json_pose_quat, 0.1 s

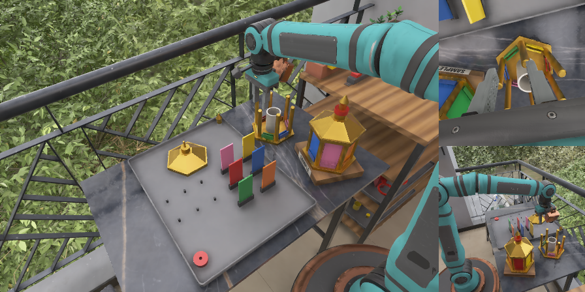R 665 81 914, 0 0 -100, 99 17 0, 38. Camera 5 480 1479, 67 -24 -71, -40 -91 -8
{"arm": {"position": [0.665, 0.081, 0.914], "rotation": [0.001, 0.645, 0.764, 0.001], "gripper": 0.038}}

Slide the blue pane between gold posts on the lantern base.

{"arm": {"position": [0.613, 0.112, 0.921], "rotation": [-0.001, 0.645, 0.764, 0.001], "gripper": 0.028}}
